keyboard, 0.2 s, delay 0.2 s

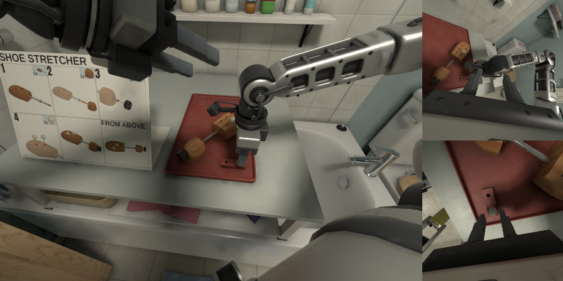R 84 371 299, 0 100 0, 13 0 99, 31. L -20 104 258, 70 52 49, 71 -52 -47, 47. Base. Head -26 46. Camera 428, 0 72 69, 100 0 0

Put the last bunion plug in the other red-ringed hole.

R> f4
